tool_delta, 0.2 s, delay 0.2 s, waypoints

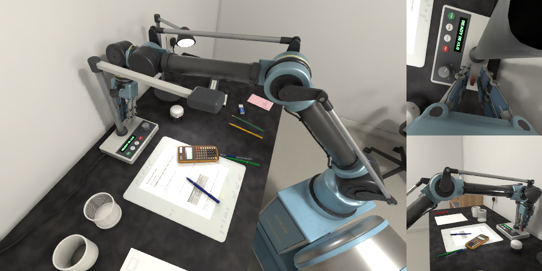R -274 615 577, -9 97 -24, -93 0 37, 24. Camera 695, 6 78 62, 100 -8 0

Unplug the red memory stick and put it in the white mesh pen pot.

R500500501500500501476
